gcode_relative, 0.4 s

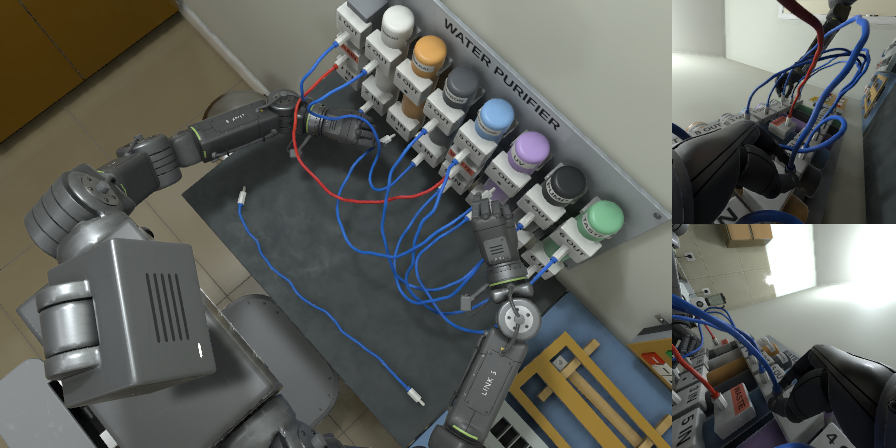R 563 -120 308, 62 61 -50, 1 63 78, 5, tips 14 27 104, 13 50 106, 6 38 53, -9 36 47, -18 35 43. L 564 116 145, 62 -62 -48, -1 61 -79, 4, tips 12 -27 105, 15 -49 106, 6 -38 52, -9 -35 47, -18 -35 43. Base. Camera 183 -177 1286, 17 19 -97, 74 -67 0

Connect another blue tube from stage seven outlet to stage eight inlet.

T1 G91 G1 X0.0 Y0.0 Z0.0 A0.0 B0.0 C0.0 S0.0
T1 M100 (middle) 0.0 -1.1 1.8
T1 M100 (ring) 0.1 -0.4 1.9
T1 M100 (little) 0.9 -0.2 1.1
T2 G91 G1 X0.0 Y0.0 Z0.0 A0.0 B0.0 C0.0 S0.0
